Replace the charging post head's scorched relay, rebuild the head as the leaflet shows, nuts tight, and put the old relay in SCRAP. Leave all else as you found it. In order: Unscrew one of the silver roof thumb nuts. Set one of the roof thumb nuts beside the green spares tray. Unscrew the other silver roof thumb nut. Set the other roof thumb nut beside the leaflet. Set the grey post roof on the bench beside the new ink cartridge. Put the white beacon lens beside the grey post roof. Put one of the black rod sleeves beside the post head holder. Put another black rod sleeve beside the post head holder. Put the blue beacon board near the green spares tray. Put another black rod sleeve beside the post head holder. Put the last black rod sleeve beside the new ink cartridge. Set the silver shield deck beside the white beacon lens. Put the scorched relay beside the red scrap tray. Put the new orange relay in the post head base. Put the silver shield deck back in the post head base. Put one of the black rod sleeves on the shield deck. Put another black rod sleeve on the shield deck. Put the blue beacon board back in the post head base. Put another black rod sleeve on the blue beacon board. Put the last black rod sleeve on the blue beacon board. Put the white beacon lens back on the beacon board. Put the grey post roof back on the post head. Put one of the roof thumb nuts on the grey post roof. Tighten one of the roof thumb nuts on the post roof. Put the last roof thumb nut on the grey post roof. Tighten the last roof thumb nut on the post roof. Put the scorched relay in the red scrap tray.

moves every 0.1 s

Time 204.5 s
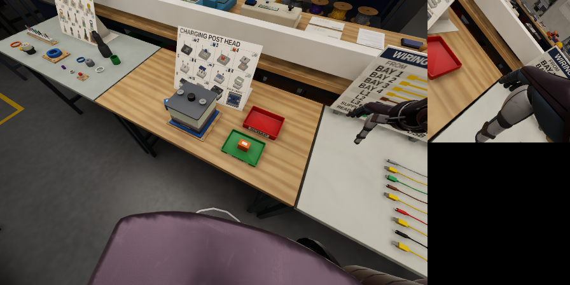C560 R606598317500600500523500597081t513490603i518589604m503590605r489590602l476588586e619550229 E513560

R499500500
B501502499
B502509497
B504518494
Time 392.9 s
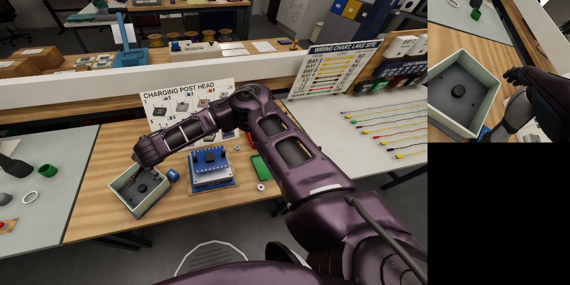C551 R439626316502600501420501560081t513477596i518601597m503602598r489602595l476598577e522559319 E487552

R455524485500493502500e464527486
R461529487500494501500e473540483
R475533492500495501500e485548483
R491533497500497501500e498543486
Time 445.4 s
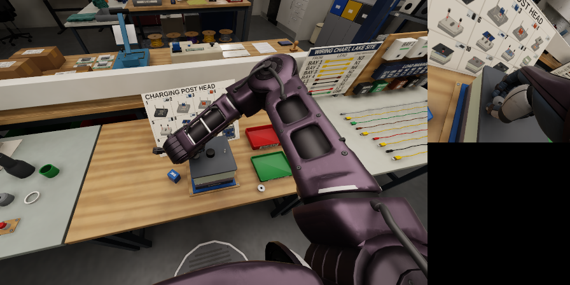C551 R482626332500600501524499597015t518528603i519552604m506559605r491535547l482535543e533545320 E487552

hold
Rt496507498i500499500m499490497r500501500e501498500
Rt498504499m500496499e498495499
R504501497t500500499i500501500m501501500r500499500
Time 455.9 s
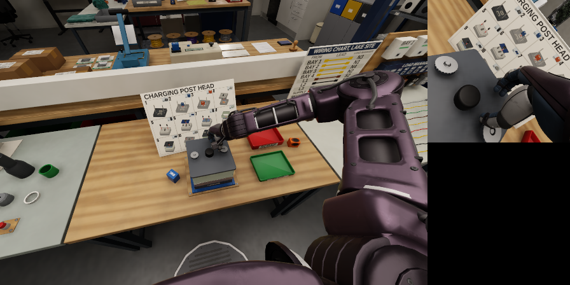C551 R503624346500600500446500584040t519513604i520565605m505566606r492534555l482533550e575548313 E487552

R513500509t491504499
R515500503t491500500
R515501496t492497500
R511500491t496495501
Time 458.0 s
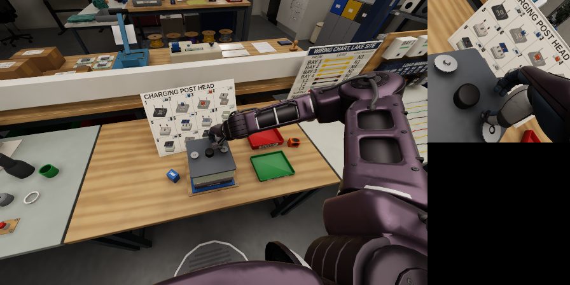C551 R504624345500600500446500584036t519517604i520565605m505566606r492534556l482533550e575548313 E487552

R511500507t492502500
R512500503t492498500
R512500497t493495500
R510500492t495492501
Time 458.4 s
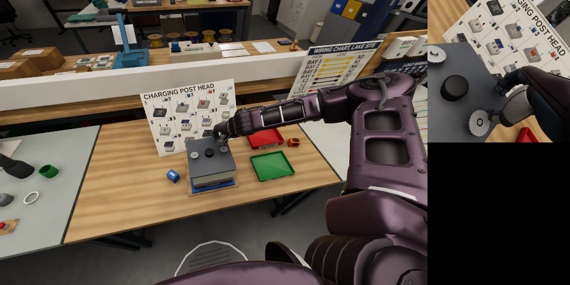C551 R508624347500600500446500584031t511523603i520565605m505566606r492534556l482533550e578548310 E487552

R507500488t497490501
R503501486t500488501
R497501486t503487501
R492500487t505488501
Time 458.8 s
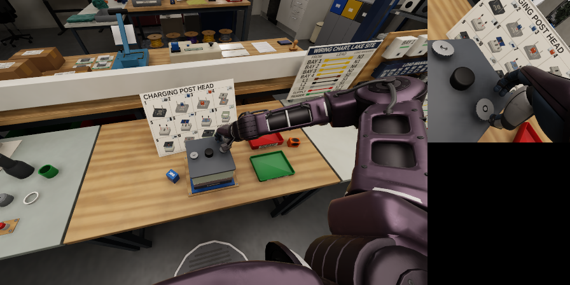C551 R510624343500600501446499584039t505514603i520565605m505566606r492534556l482533550e581549309 E487552

R488500490t508492501
R486500495t509498501
R487500501t507502501
R489500506t504505501
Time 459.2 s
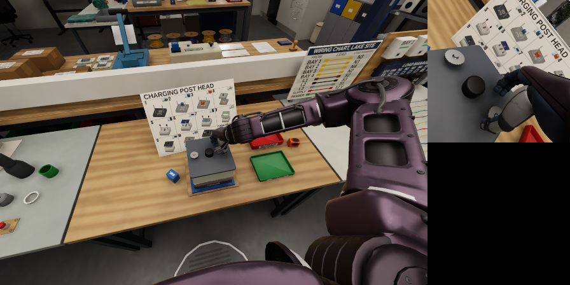C551 R505624341500600500446500584048t514505604i520565605m505566606r492534556l482533550e578550311 E487552

R493500510t502506500
R497499511t499508500
R502499511t497509500e497496501
R507500511t494509500e501495499
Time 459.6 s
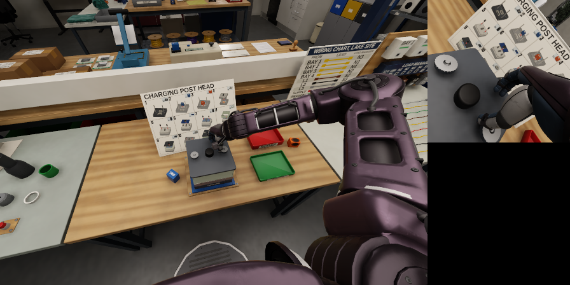C551 R504624345500600500446500584045t522508605i520565605m505566606r492534556l482533550e576549313 E487552

R511500508t491508500
R514500505t490505500
R514501498t487499500
R512501492t488495500
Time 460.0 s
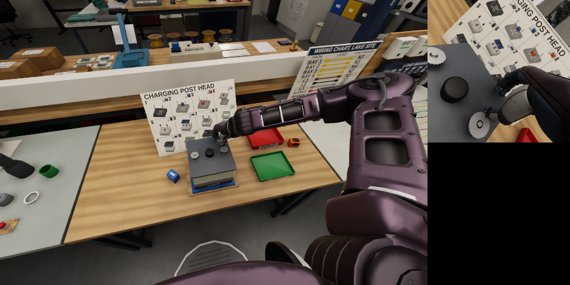C551 R508624347500600500446499584030t516524604i520565605m505566606r492534556l482533550e579548310 E487552

R508501488t490490500
R503501485t494487500
R498501485t499486500
R493500487t503487501
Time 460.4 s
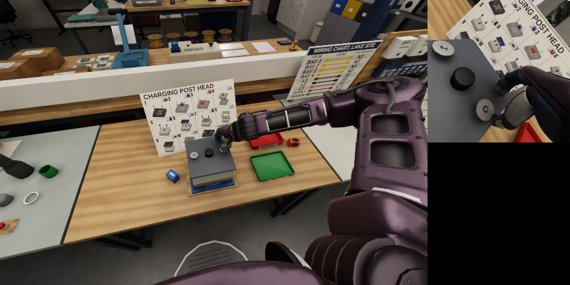C551 R510624343500600501446499584037t503516603i520565605m505566606r492534556l482533550e581549309 E487552

R489500491t507491501
R487500495t508496501
R487500501t508501501
R488499506t507505501
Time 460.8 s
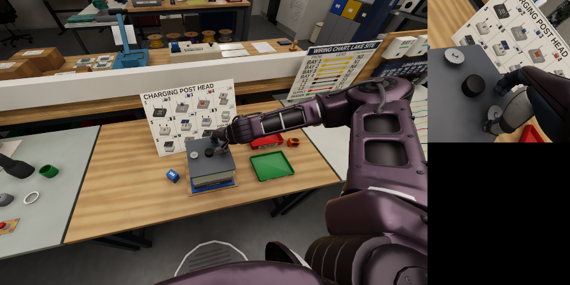C551 R505624341500600500446500584050t510503604i520565605m505566606r492534556l482533550e578550311 E487552

R492499510t505508501
R496500512t503512500
R501500512t500514500
R507500512t496514500e501496499
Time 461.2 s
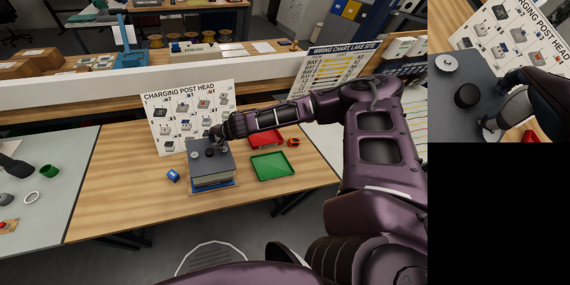C551 R504624345500600500446500584046t521508604i520565605m505566606r492534556l482533550e576550313 E487552

R511500508t493511500e505495497
R514500504t491507500
R514501498t489501500
R513501493t488496500
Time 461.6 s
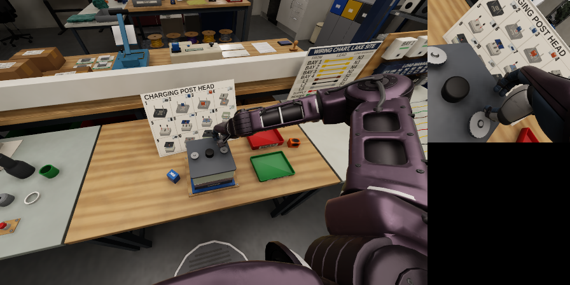C551 R508624347499600500446499584029t517525603i520565605m505566606r492534556l482533550e579549310 E487552

R508501489t489491500
R503500486t493487501
R498500485t498485501
R495500486t502485502
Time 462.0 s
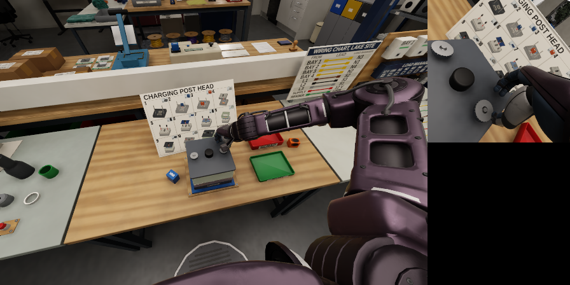C551 R510625343500600501446499584034t503519603i520565605m505566606r492534556l482533550e581550309 E487552

R495500490t507488502
R496500495t510493502
Rt509498501
Rt507501500
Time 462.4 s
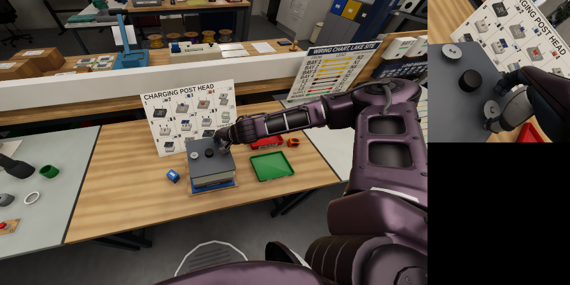C551 R509625341500600500446500584047t511506605i520565605m505566606r492534556l482533550e581550309 E487552

Rt505503500
Rt503505500
R499500499t502506500
R499501499t501506500
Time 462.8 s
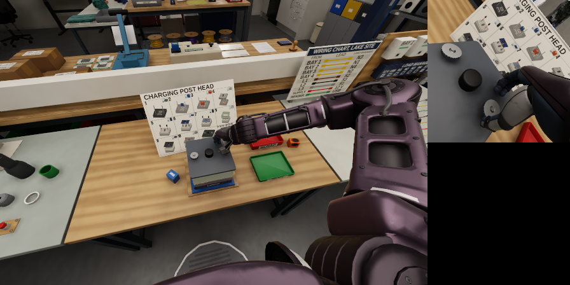C551 R509625341500600500446500584046t514507605i520565605m505566606r492534556l482533550e581550309 E487552

Rt501507500
R499500500t500508500
hold
Rt500509499
R496500500t500509499
R491501499t500510499
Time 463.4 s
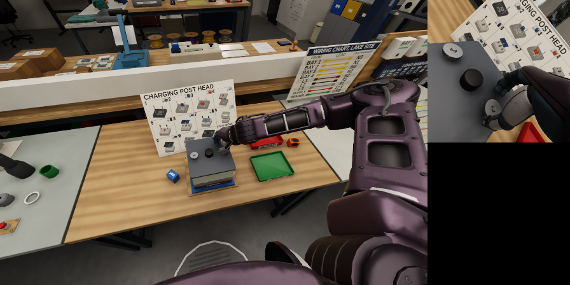C551 R508625341500600500446500584044t513509604i520565605m505566606r492534556l482533550e580550310 E487552

R487501501
R486500505t501511499
R489500510t500512499
R493500513t498513499
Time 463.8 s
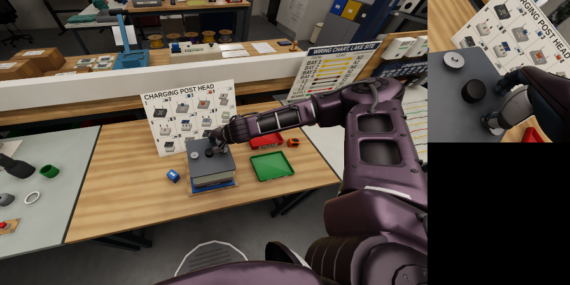C551 R504625343500600500446500584040t517513604i520565605m505566606r492534556l482533550e577551312 E487552

R499500514t496511499
R505500513t495507499e499496500
R509500508t495501500e503495498
R511499503t496497500
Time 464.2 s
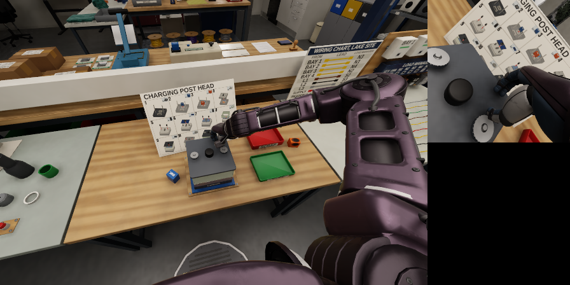C551 R506625347500600500446500584030t512523603i520565605m505566606r492534556l482533550e576549312 E487552

R511499499t497494501
R510500495t498493501
R507500490t500491501
R504500487t501489501
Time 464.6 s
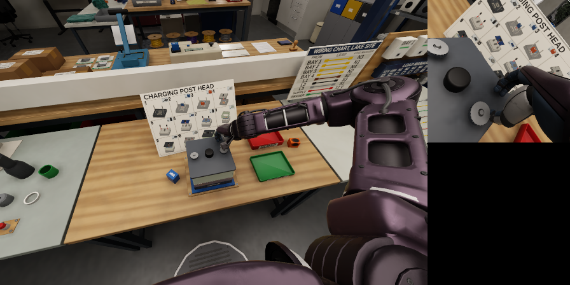C551 R510625345500600500446500584032t508521603i520565605m505566606r492534556l482533550e580549309 E487552

R499500486t503488501
R494500486t505489501
R490500489t506492501
R487499493t507496500
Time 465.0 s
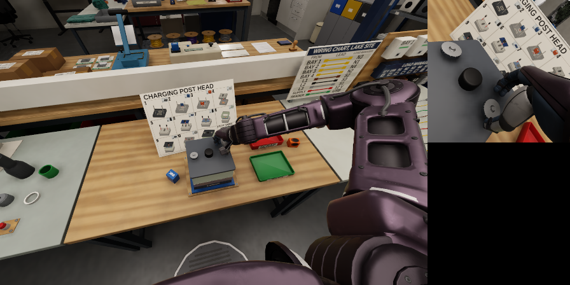C551 R509625341500600500446500584046t510507604i520565605m505566606r492534556l482533550e580550309 E487552

R486499499t506501500
R487500504t504503500
R491500508t502506500
R495500510t499507500
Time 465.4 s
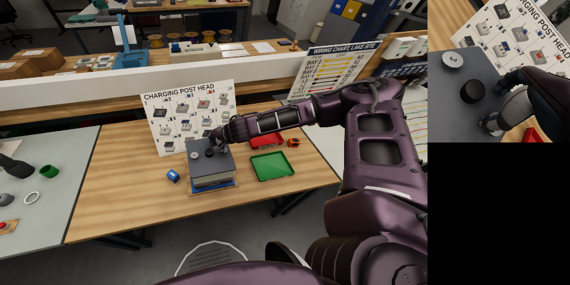C551 R504625343500600500446500584047t518506604i520565605m505566606r492534556l482533550e577551312 E487552

R499499512t497508500
R504499512t495509500e499494500
R509500511t492509500
R513500509t490507500
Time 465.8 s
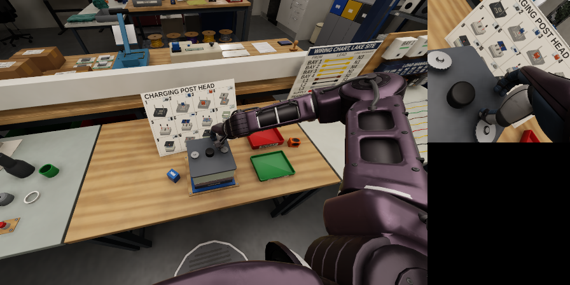C551 R505625347500600500446500584038t523515604i520565605m505566606r492534556l482533550e576549313 E487552

R516501502t488502500
R515501495t487497500
R511501488t489493500
R506501485t493491501
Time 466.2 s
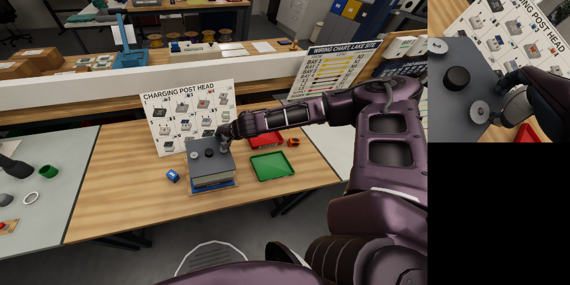C551 R510625345500600500446500584036t507517604i520565605m505566606r492534556l482533550e580549309 E487552

R499500485t500493500
R494499487t505496501
R493499491t507499500
Rt508501501
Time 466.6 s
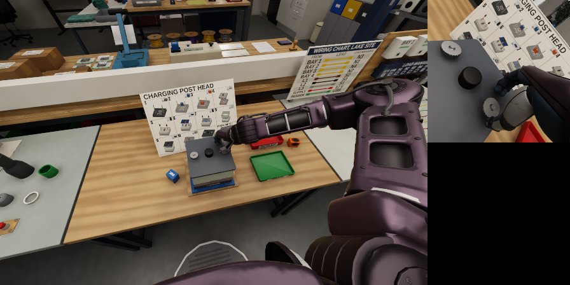C551 R509625341500600501446500584043t508510604i520565605m505566606r492534556l482533550e581550309 E487552

R498500498t507503500
Rt507504500
hold
Rt505505500
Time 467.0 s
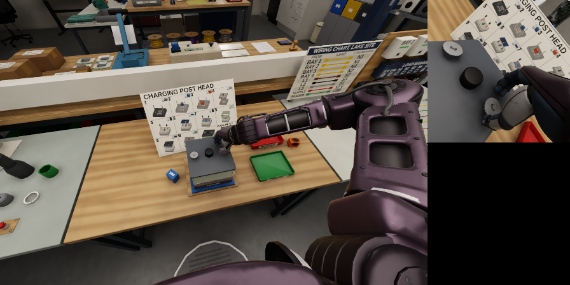C551 R509625341500600500446500584043t514510605i520565605m505566606r492534556l482533550e581550309 E487552

R495500500t503506500
R490500499
R486500501t501507500
R485500504t501508499
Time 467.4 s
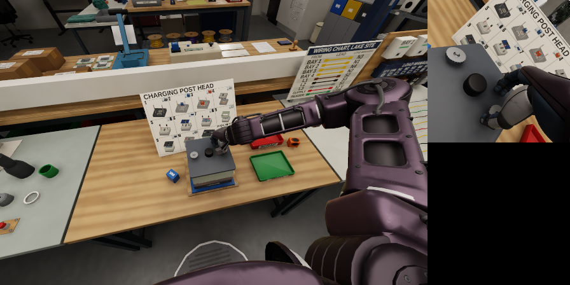C551 R505625341500600500446500584042t517511605i520565605m505566606r492534556l482533550e578551311 E487552

R489499509t499508499
R494499512t497507499
R500499513t496504500e496494502
R505500512t495501500
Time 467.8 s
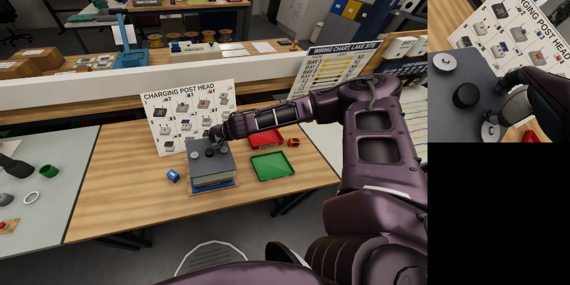C551 R504625346500600500446500584034t516519604i520565605m505566606r492534556l482533550e575550313 E487552

R509500509t495498500
R512500505t495496500
R513500499t496494500
R513500493t496493501
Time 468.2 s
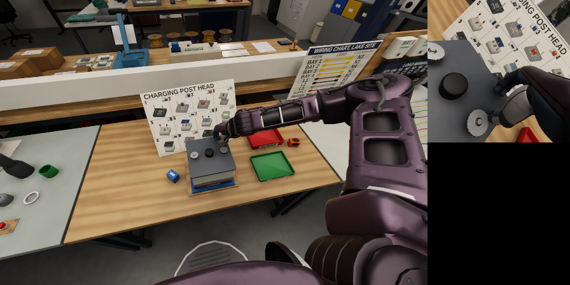C551 R509625348500600500446500584034t511519603i520565605m505566606r492534556l482533550e578549311 E487552

R509500488t498491501
R504500485t500491501
R499499485t502493501
R494499486t504495500
